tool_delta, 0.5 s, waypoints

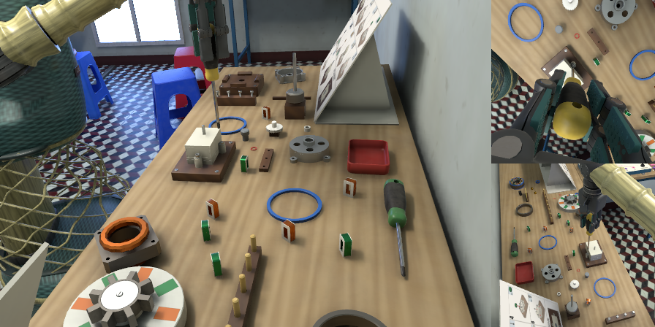R -79 185 739, -1 100 -1, 38 0 -93, 30. Camera 423, -4 51 86, 100 8 0

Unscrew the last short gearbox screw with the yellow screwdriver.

R500501521500500552491
